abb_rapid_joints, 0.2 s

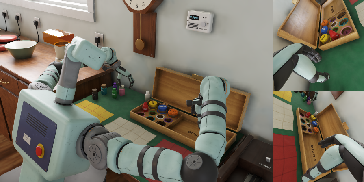R joints 4 102 43 108 146 -88 9, 480 -349 202, 0 0 -100, 70 72 0, 81, tips 13 -10 103, 18 89 104, 3 90 105. L joints 89 70 -46 93 121 -81 10, 630 190 113, 0 0 -100, -56 83 0, 39, tips 12 -13 104, 18 -65 105, 3 -66 105. Torso joints 81. Base. Camera -282 -744 733, 66 61 -45, 68 -73 0
T_ROB_R: MoveAbsJ [4.5,101.9,42.8,107.9,145.6,-88.1,8.8], vmax, fine, tool0;
T_ROB_R: g_MoveTo 80.6;
T_ROB_R: Set_thumb [12.6,-10.4,103.3];
T_ROB_R: Set_index [17.8,89.0,104.3];
T_ROB_R: Set_middle [3.4,89.6,105.3];
T_ROB_L: MoveAbsJ [88.5,69.5,-46.3,92.9,121.1,-81.4,9.8], vmax, fine, tool0;
T_ROB_L: g_MoveTo 39.5;
T_ROB_L: Set_thumb [12.3,-13.3,104.3];
T_ROB_L: Set_index [18.2,-65.1,105.1];
T_ROB_L: Set_middle [3.4,-65.6,105.4];
Set_torso [80.6];
Set_base [0.0,0.0,0.0];

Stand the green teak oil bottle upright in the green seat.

T_ROB_R: MoveAbsJ [4.5,102.0,42.8,108.0,145.6,-88.1,8.9], vmax, fine, tool0;
T_ROB_L: MoveAbsJ [86.0,72.8,-44.3,90.2,125.1,-82.9,4.1], vmax, fine, tool0;
T_ROB_L: g_MoveTo 41.0;
T_ROB_L: Set_thumb [12.4,-12.7,104.4];
T_ROB_L: Set_index [18.1,-65.7,105.1];
T_ROB_L: Set_middle [3.5,-65.8,105.4];
Set_base [-0.1,0.1,0.0];
